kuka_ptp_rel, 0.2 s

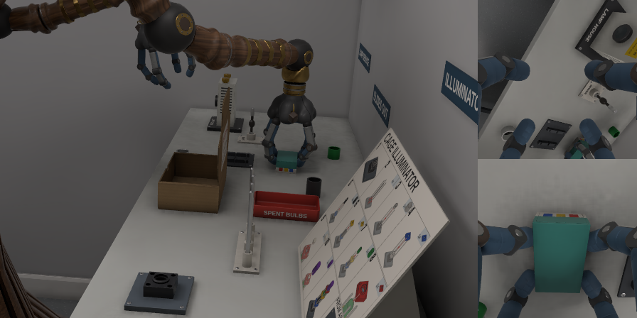R joints 8 32 -31 55 17 -83 -88, 743 -146 29, 0 2 -100, -25 97 2, 66, tips 0 -44 176, 44 8 176, 8 42 175, -39 -8 174. L joints -73 -23 56 126 10 -90 -105, 543 231 189, 40 -1 -92, 59 77 25, 89, tips 0 55 179, 55 0 179, 0 -55 179, -55 0 179. Torso joints 628. Base. Camera -119 -1523 565, 43 84 -32, 90 -44 5

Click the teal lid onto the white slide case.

R: PTP_REL {A1 1.11, A2 -1.00, A3 -0.09, A4 4.86, A5 -0.58, A6 -3.62, A7 0.43}
R: GRIP(51.2)
L: PTP_REL {A1 0.27, A2 -0.39, A3 -0.47, A4 0.38, A5 0.04, A6 0.11, A7 0.34}
L: GRIP(89.8)
